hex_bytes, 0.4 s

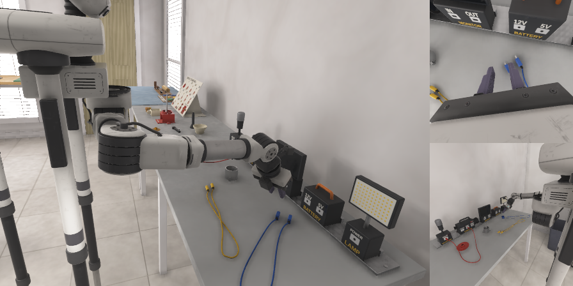R 232 436 748, 38 83 40, 73 -1 -68, 31. Base. Camera 540, 2 35 94, 100 -7 0

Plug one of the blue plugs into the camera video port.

66890F8EE9FB823541B8C800800800
